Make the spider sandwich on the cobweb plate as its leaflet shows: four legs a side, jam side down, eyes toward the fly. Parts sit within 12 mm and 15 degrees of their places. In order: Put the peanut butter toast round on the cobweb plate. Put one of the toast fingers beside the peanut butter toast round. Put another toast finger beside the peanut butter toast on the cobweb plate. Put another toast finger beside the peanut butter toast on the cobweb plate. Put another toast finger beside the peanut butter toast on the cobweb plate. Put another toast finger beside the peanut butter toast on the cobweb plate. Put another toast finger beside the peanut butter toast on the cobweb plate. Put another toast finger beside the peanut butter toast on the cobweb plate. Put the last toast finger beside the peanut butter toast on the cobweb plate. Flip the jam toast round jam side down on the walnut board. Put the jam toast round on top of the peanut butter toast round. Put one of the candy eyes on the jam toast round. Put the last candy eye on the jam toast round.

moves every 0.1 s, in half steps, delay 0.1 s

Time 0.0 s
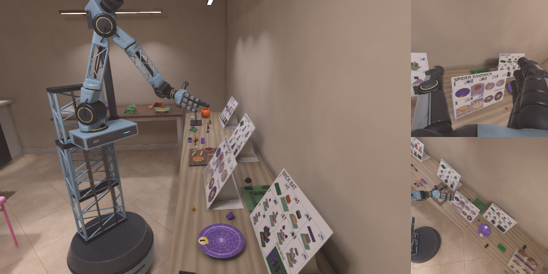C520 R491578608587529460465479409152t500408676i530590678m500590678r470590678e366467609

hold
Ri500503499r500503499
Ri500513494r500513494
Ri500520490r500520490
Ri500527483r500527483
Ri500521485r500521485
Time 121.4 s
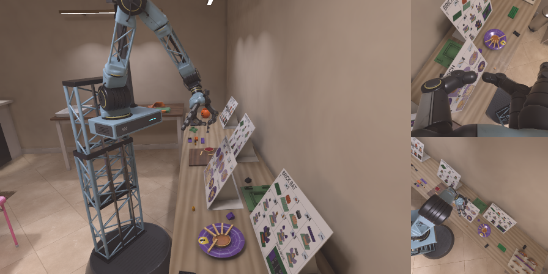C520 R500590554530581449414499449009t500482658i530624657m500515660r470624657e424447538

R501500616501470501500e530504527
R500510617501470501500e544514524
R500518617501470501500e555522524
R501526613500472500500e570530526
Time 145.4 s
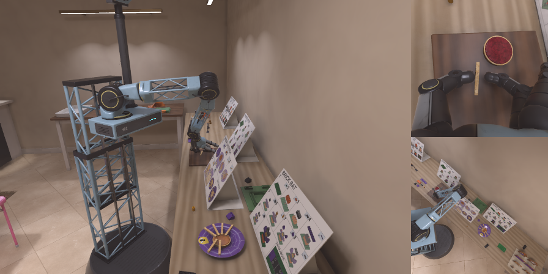C520 R489689688518581556598488486019t500478658i530625657m500520660r470625657e502548577

R500514500
R501510499t500499501
R503510497t500498502
hold
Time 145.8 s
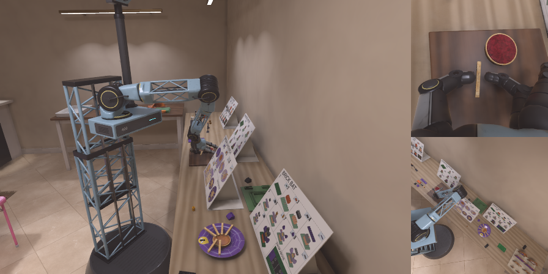C520 R489691689518581556598488486017t500480656i530625657m500520660r470625657e502549577

Rt500497503
Rt500496504
hold
R503506497t500501503m500496500
R501502499t500503502m500495500
R501502499m500495500
R503502497t500503501m500495500
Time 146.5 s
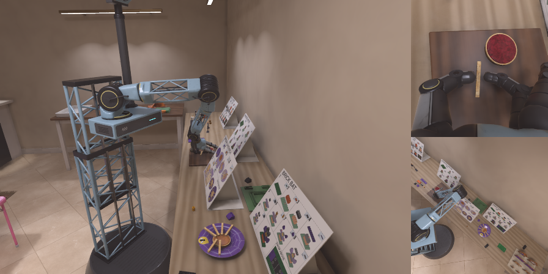C520 R489691689518581556598488486012t500481657i530625657m500516660r470625657e502549577

Rt500503501m500495500
Rt500503501m500495500
Rt500503501m500494500
Rt500504500m500498499
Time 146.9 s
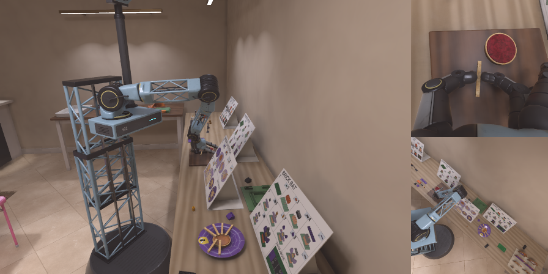C520 R489691688518581556598488486005t500484658i530625657m500512661r470625657e502549577

Rt500500499i500499501m500497498r500499501
Rt500501498i500494505m500495496r500496504
R503500500i500493506r500492507
R501498499t500503499i500492506r500491507
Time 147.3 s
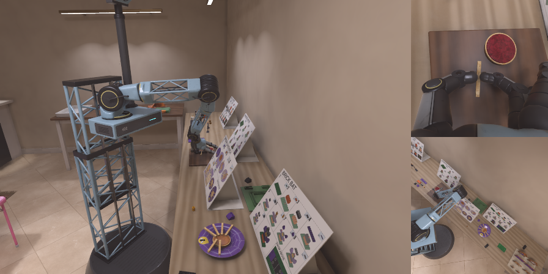C520 R489691688518581556598488486003t500484657i530622659m500510660r470622659e502549577

R500490500i500492506m500495498r500492506
R497480500i500492506m500496499r500494505
R499470501i500492505m500496498r500492506
R500462500t500502499i500492505m500497499r500495504
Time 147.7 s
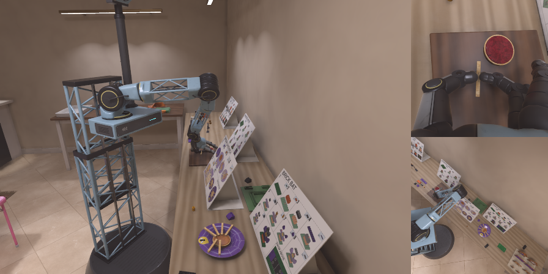C520 R489688688519581556598487486002t500484657i530611668m500510660r470613667e502545577

R501462499t500501499i500496503r500500499
R500468500i500500501r500504497
R500482500i500502499m500498499r500505496
R500492500t500502499m500497499
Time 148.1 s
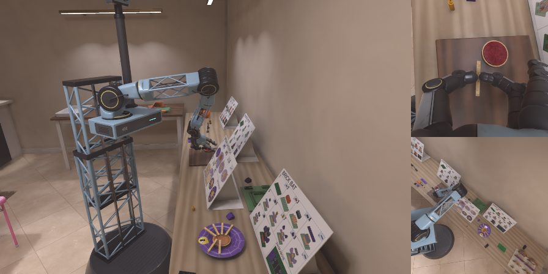C520 R489681688519581556598487485002t500484657i530608670m500509660r470610669e501540577

hold
Ri500502499r500505496
hold
R500498500
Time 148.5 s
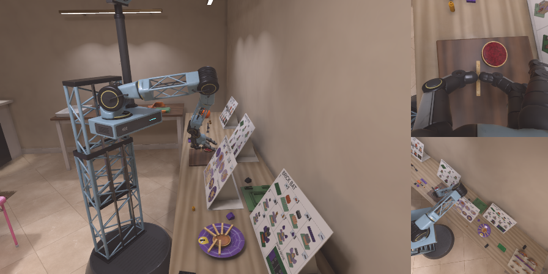C520 R489681688519581556598488486001t500484657i530610668m500509660r470611668e501539577

R501494499
R501486496i500501499
R503472486
R504458479
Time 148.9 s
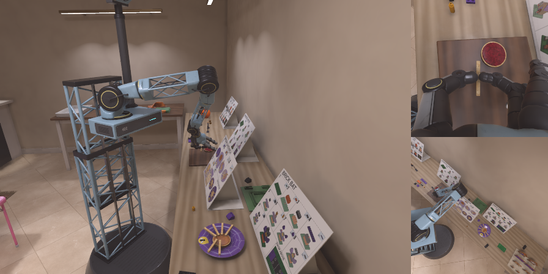C520 R490679688519581556598488485001t500485657i530611668m500509660r470611668e501538576

R507440467501500501500
R510428462
R512414450501502504500
R514404446
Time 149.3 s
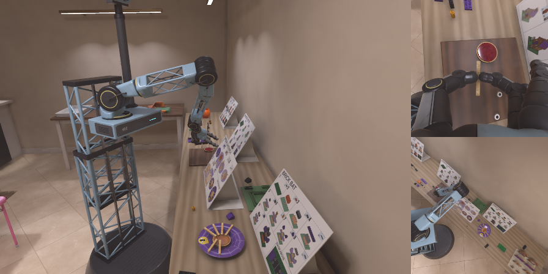C520 R491667681518580556598488485000t500485657i530611667m500508660r470611668e498526570

R516400440501504504500
R516402438
R516404435503504503500
R515404433503504503500
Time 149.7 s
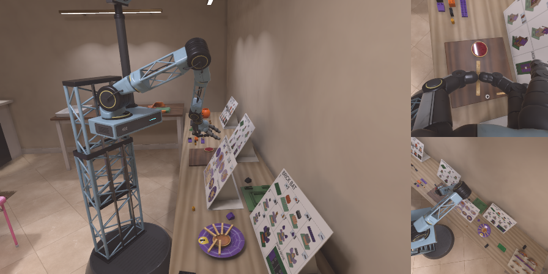C520 R495647669518580557598490483000t500485657i530611667m500508660r470611668e489505558

R516408429501506504500t500502499i500499501
R518410425501506504500
R518416422501506504500
R519418418501508504500
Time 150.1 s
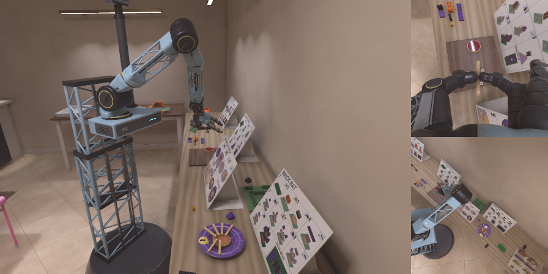C520 R498629655519580557597492478001t500485657i530611668m500509660r470611668e475485546

R520420416501510504500
R519422415501510504500i500501499
R519426412503512503500
R520428408503516503500
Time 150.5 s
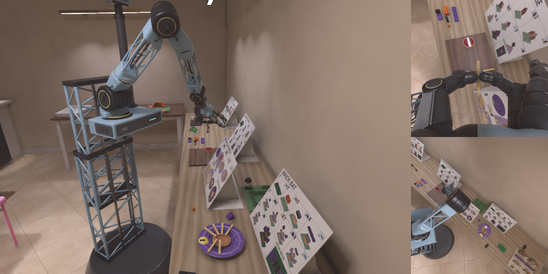C520 R502613638521580556596495471001t500485657i530611668m500509661r470611668e457469535

R520432405501518504500i500499500
R519436404500520503500
R519442404501522501500
R517446399503524503500
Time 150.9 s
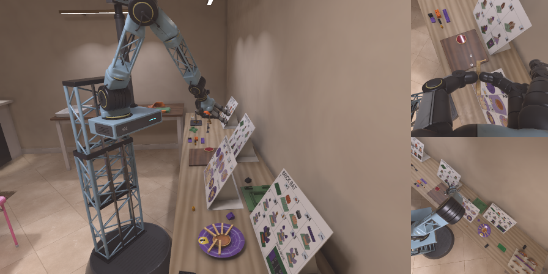C520 R506598617528580553590497457001t500485657i530610668m500509661r470611668e432456526

R517450397503528503500
R519454395501530501500
R516462395501532501500
R516468392501534501500
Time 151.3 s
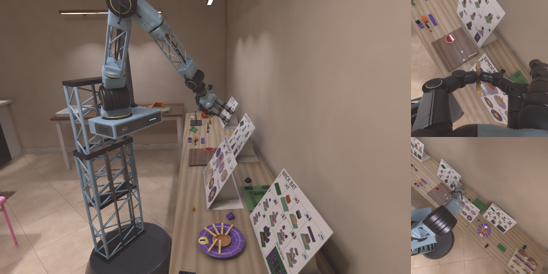C520 R509590598536580548581498442001t500485657i530610668m500509661r470611668e419450524

R515476391501538501500
R513482392500540500500
R510490395500540500500
R510496395500540500500
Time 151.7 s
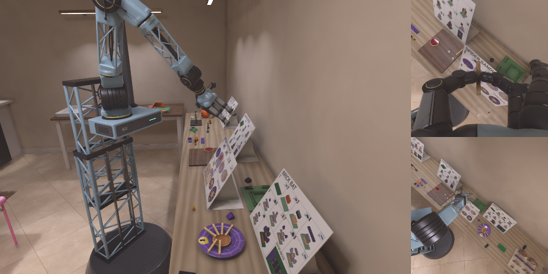C520 R512585576547580538564500423001t500485657i530610668m500509661r470611668e406446524

R509502397500540500500
R508508401499540499500
R506516405499542499500
R506522405499542499500
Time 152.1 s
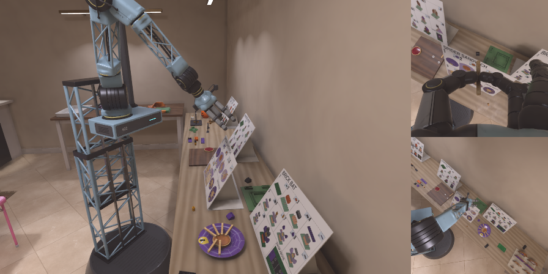C520 R514586556555580524540500408001t500485657i530610668m500509661r470611668e400445523

R506526405499542499500
R505530407497540500500
R503536408497540500500e511522460
R502542409496542499500
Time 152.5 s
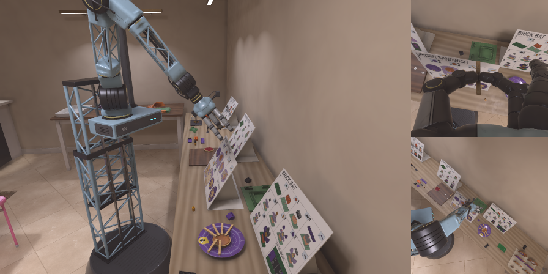C520 R516591536560579508513500401001t500485657i530610668m500509661r470611668e400448518

R502548407496542499500
R502552407497542500500
R502558409496540501500
R503560411496540501500
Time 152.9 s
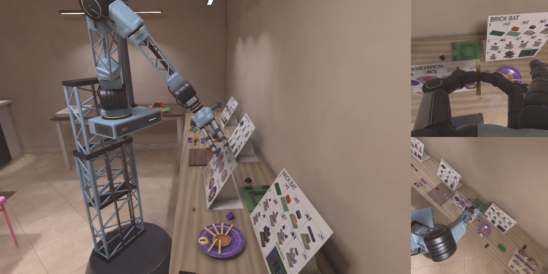C520 R516602515559579487481498402001t500485657i530610668m500509661r470612668e404458504

R501564411494540500500
R501568411496542501500
R502572412496540501500
R503574417496540501500
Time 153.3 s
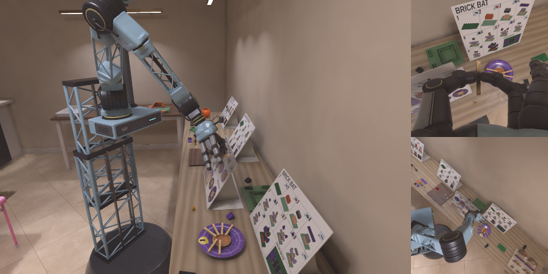C520 R516614498554579472458497409001t500485657i530610668m500509661r470612668e410467495

R501578417494538503500e549578447
R501582419494538503500e550580451
R501586419496538504500e552584456
R502586424497538503500
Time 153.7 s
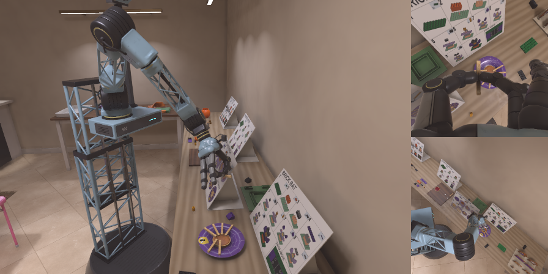C520 R516631479542579456434493425001t500485657i530610668m500509661r470612668e421485482

R501588425497536503500
R502592429499534504500
R502594432499534504500
R504596433499534504500e548596474
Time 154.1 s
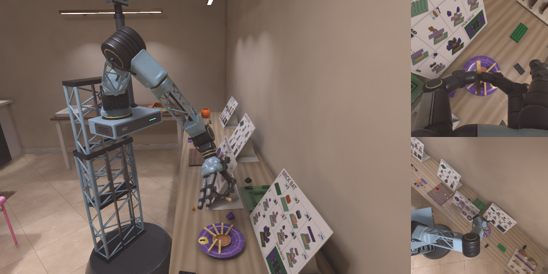C520 R516649464528580447418491443001t500485657i530610668m500509661r470612668e431502476

R501598436499532504500e544600476
R502596441499530504500e539598480
R501590448500526503500
R501580456500522503500
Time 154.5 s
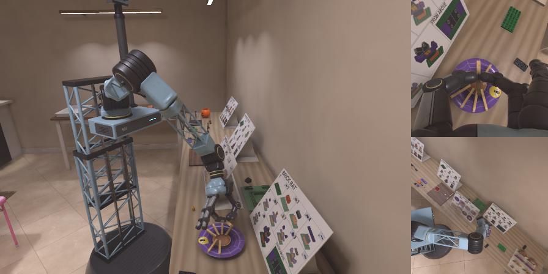C520 R516666452515581443409489460001t500485657i530610668m500509661r470612668e436517472

R501564467500516503500
R503550477499512501500
R503534486500508500500
R500522494t500502500m500496497
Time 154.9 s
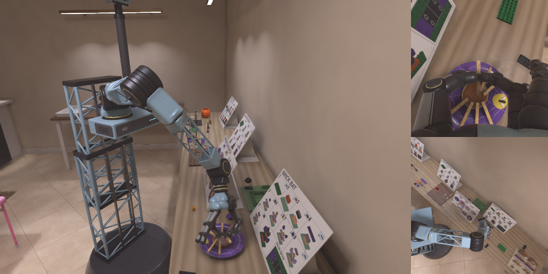C520 R516679446507581442405488471001t500485657i530610668m500509661r470612668e442531471

R500508497
hold
hold
hold
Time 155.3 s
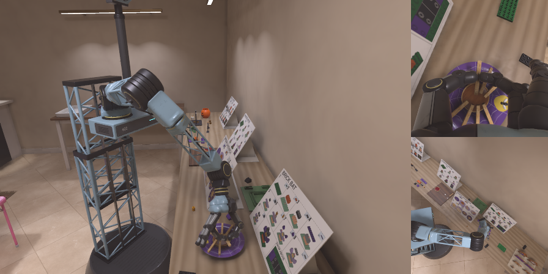C520 R516680446507581442405488471001t500484658i530610668m500509660r470612668e442532471

hold
R500504500500498500500
R500512503500496500500
R500522503500494500500
R500528503500492500500
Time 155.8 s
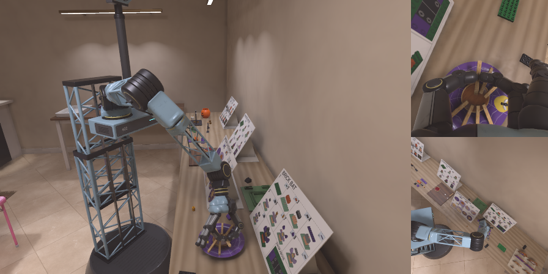C520 R516681446508581442405488470001t500484659i530610668m500509660r470612668e442533471

R500528503499492499500
R499526501499492499500t500503498m500497499
R500522503
R500518500
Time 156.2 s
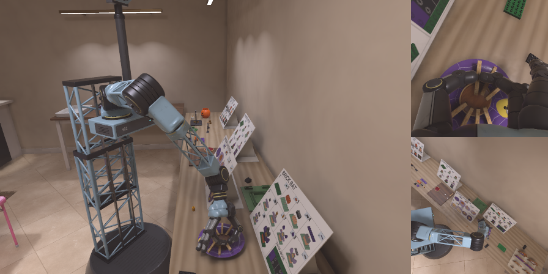C520 R516687446511581442407488465001t500484659i530610668m500509660r470612668e443537470

R500510500
R499506499
hold
hold
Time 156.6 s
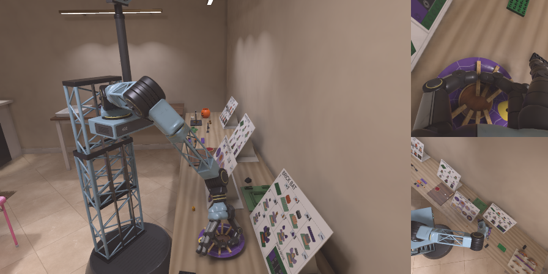C520 R516689446512581442407488464001t500485658i530610668m500509661r470612668e443539470

hold
Rt500502499m500497499r500504497
Rt500501500m500499500r500501499
Rt500499500m500501500r500500501
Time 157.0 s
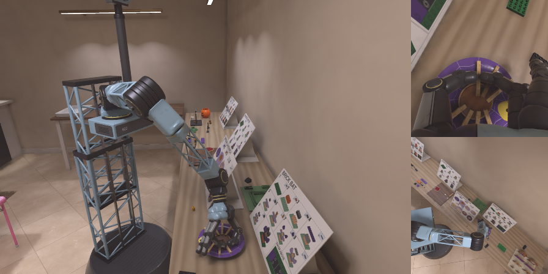C520 R516689446512581442407488464001t500485658i530610668m500510661r470612668e443539470

Rr500501500
Rt500498500m500501500r500503498
R500500500t500498500m500502500
Rt500496500m500504500
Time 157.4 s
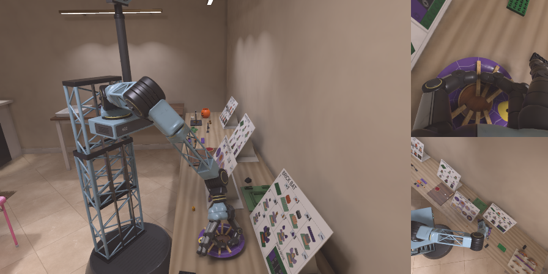C520 R516689446512581442407488464004t500483658i530610668m500510660r470609669e443539470

Rt500497500
Rt500499500i500506496m500504500r500507495
Rt500501500i500510493r500510492
Ri500510493r500510492
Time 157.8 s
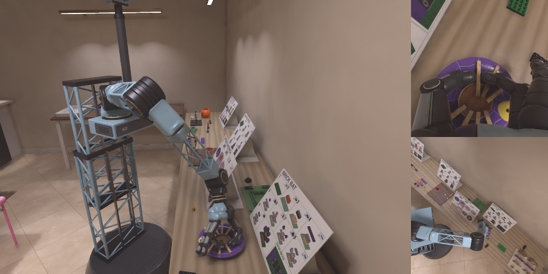C520 R516689446512581442407488464010t500481658i530613666m500515660r470613667e443539470

R500494500i500508494r500508493
R499488501t500501500i500505496r500505496
R499474507i500503497r500505496e493482499
R497462514500498500500i500502498r500505496e487466499
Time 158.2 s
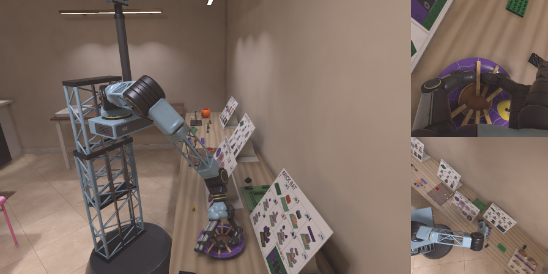C520 R516688446512581442407488464010t500482658i530623659m500516661r470619662e443538470

R497444525r500504496e489454503
R496430535499496499500r500503497
R496416547500494497500
R492408554500494497500
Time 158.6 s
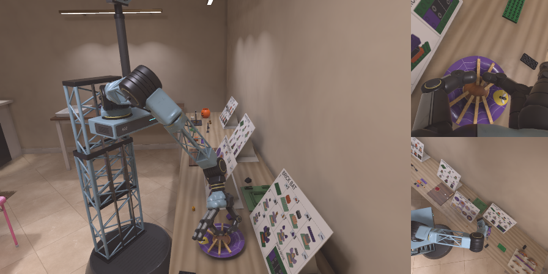C520 R515676452514580442408489462010t500482658i530624657m500516661r470624658e441529471

R491404564500494497500
R489404568500494497500
R491404572500494497500e480418526
R488404575500492497500
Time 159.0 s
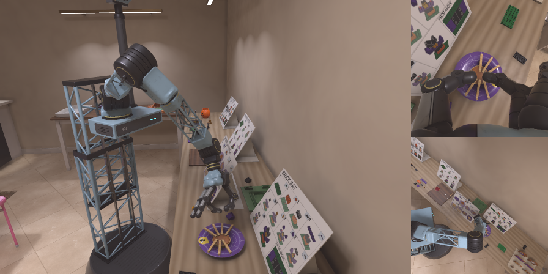C520 R513657465519580443410491458010t500482658i530624657m500516661r470624657e437512475

R488408578500492497500
R487408579500492497500
R487410582501494499500e479420541
R487412582503494497500
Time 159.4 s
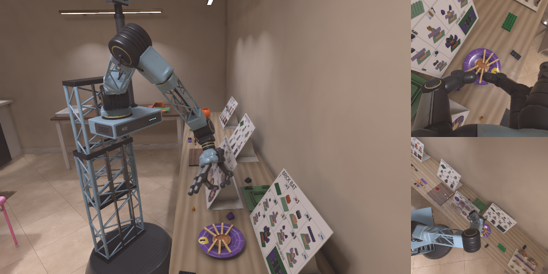C520 R510636482524579444412493453010t500482658i530624657m500516661r470624657e432491483

R487416585503492497500
R485416586503492497500
R484418591503492500500
R484420591503492500500e475428557
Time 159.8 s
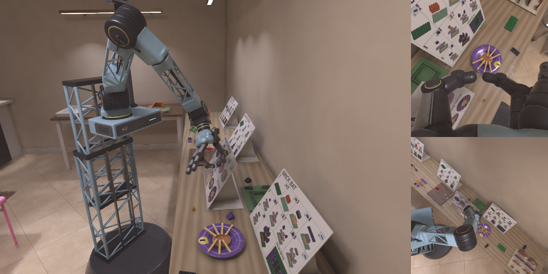C520 R508621497529579446414496449010t500482658i530624657m500516661r470624657e428479491

R485424592503492500500e474432558
R484426593504492499500e471434561
R485428598504492499500e472436568
R485430601503492500500e472438568
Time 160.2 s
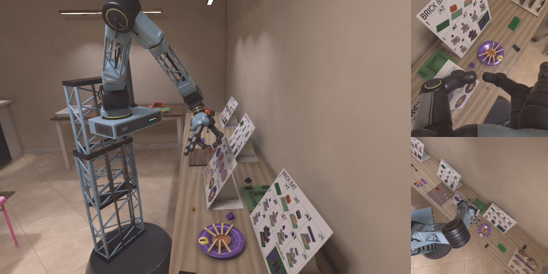C520 R504606516532580449417498444010t500482658i530624657m500516661r470624657e423465503

R487436602503490500500
R487440605503490500500
R488446609503490500500
R490450610503490500500e488464561
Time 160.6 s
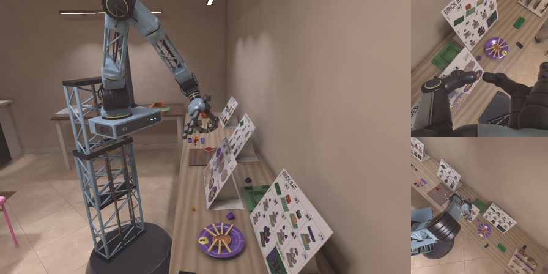C520 R501592539536580452421499438010t500482658i530624657m500516661r470624657e416451521

R493458613503488500500e496474552
R494466615503488500500e508480547
R497474617501486501500e520488545
R501480619501486501500e533496541
